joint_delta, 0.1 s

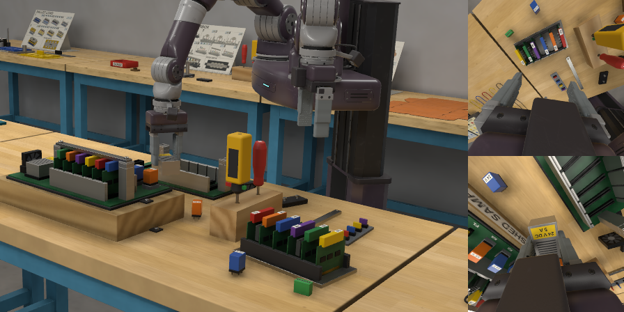R joints -40 54 18 77 1 30 117, 413 111 963, 0 1 -100, -98 -22 -1, 47. L joints 72 19 12 111 0 37 -72, 174 529 1137, 0 0 -100, 0 -100 0, 94. Torso joints 869. Base. Camera 624 1849 1415, -21 -95 -24, -98 21 4

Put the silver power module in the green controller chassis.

R543433519565492487574490 L500500500500500499500500 B500500500
